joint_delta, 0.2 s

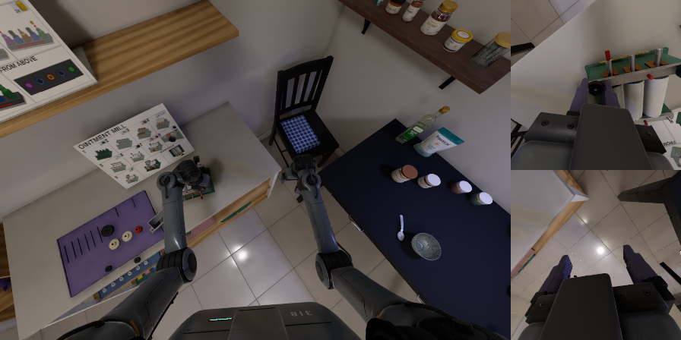R joints 6 -1 -5 86 0 -92 5, 469 -208 97, 0 0 -100, 0 -100 0, 94. L joints 12 -3 14 80 -70 -96 -133, 461 234 108, 0 0 -100, 17 99 0, 27. Torso joints 613. Base. Camera 216 -3 920, 36 -2 -93, -6 -100 0

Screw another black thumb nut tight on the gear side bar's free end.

L500500501500500500500513 B500500500
